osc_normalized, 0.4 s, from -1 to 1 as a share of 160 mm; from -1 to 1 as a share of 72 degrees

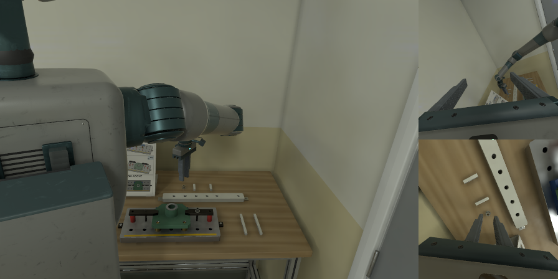R 626 -547 65, -1 0 -100, -54 84 1, 31. L 597 49 616, 4 -100 -7, -94 -1 -35, 128. Base. Camera -497 -53 805, 80 -44 -41, -46 -89 6

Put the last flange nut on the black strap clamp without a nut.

[0.001, -0.001, -0.018, 0.001, -0.003, 0.004, 0.52, 0.000, 0.000, 0.000, 0.000, 0.000, 0.000, -1.00, 0.000, 0.000, 0.000]
